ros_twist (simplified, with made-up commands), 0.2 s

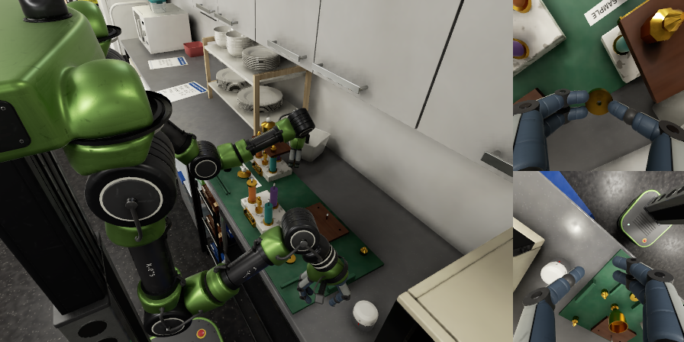R 403 -340 1143, 0 -1 -100, -71 70 0, 40, tips 0 -29 146, 12 28 147, -12 28 147. L 660 177 1130, -3 6 -100, 60 80 3, 24, tips 0 21 130, 12 -20 131, -12 -21 131. Base. Camera 82 -623 1856, 36 70 -62, 89 -46 -1

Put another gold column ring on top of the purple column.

right_twist: {linear: {x: 0.000, y: 0.000, z: 0.000}, angular: {x: 0.00, y: 0.00, z: 0.00}}
right_gripper: {position: 0.040}
right_thumb: {thumb_x: 0.000, thumb_y: 0.000, thumb_z: 0.000}
right_index: {index_x: 0.000, index_y: 0.000, index_z: 0.000}
right_middle: {middle_x: 0.000, middle_y: 0.000, middle_z: 0.000}
left_twist: {linear: {x: -0.170, y: -0.113, z: 0.066}, angular: {x: -0.01, y: 0.03, z: -0.62}}
left_gripper: {position: 0.009}
left_thumb: {thumb_x: 0.000, thumb_y: 0.000, thumb_z: 0.000}
left_index: {index_x: 0.000, index_y: 0.000, index_z: 0.000}
left_middle: {middle_x: 0.000, middle_y: 0.000, middle_z: 0.000}
cmd_vel: {linear: {x: 0.000, y: 0.000}, angular: {z: 0.00}}
